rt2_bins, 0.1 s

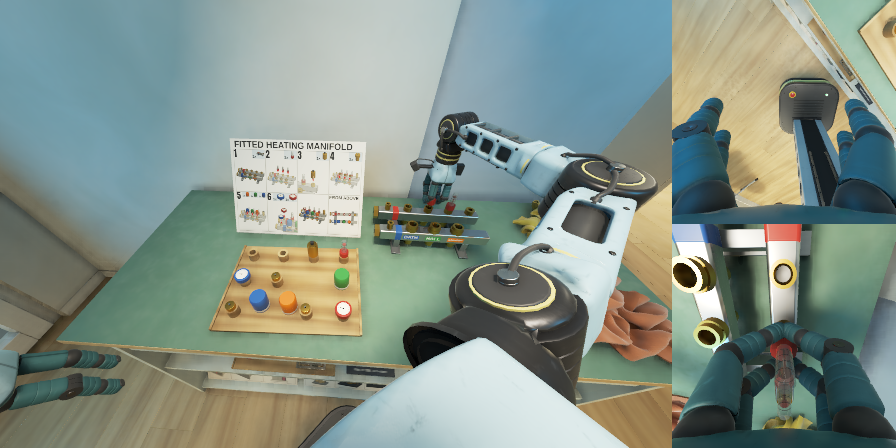R 338 -652 123, 0 -1 -100, 69 -73 0, 0, tips 19 -5 130, 19 5 131, -19 5 131, -19 -5 131. L 368 183 208, 0 0 -100, 0 -100 0, 112, tips 19 66 131, 19 -66 131, -19 -66 131, -19 66 131. Base. Head -41 44. Camera 114 -56 553, 54 -48 -69, -66 -75 0

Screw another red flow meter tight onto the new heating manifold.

0 128 128 127 128 128 128 255 128 128 128 128 128 128 128 128 128 128 128 128 128 128 128 128 128 128 0 128 128 128 128 128 128 128 128 128 128 128 128 128 128 128 128 128
